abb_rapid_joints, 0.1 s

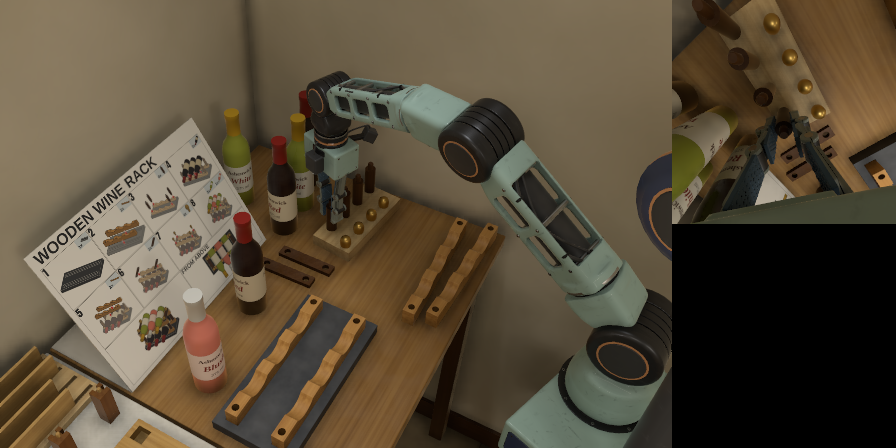R joints -15 47 -19 68 14 68 88, 644 50 80, 0 0 -100, -100 2 0, 21. Torso joints 307. Base. Camera -145 724 1070, 53 -47 -71, -65 -76 0
MoveAbsJ [-15.1,46.9,-18.7,67.8,14.5,67.5,87.7], vmax, fine, tool0;
g_MoveTo 21.5;
Set_torso [306.5];
Set_base [0.0,0.0,0.0];

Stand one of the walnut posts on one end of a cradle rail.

MoveAbsJ [-15.1,46.6,-18.8,67.5,14.4,68.1,87.8], vmax, fine, tool0;
g_MoveTo 12.6;
Set_base [-0.1,0.2,0.0];
